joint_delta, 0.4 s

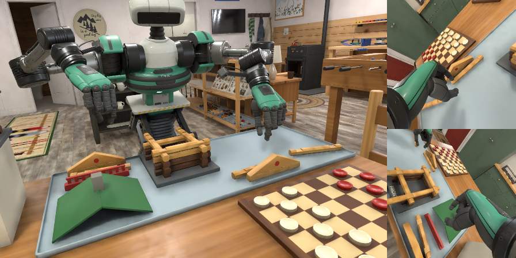R joints 91 70 -62 99 93 -69 -7, 574 -295 180, 0 0 -100, 82 57 0, 12, tips 15 28 125, 15 66 126, 6 43 74, -10 40 66, -22 39 59. L joints 102 36 -89 84 62 -61 45, 676 112 89, 1 0 -100, -99 17 -1, 13, tips 15 -28 125, 15 -67 126, 6 -43 74, -10 -40 66, -21 -39 60. Torso joints 153. Base. Camera 1216 -326 340, -88 36 -32, 40 91 -6

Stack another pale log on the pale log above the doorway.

R499500499500499501500501t500500500i500500500m500501500r500500500l500501500 L458588517418602594262499t500500500i500500500m500500500r500500500l500500500 B500500500
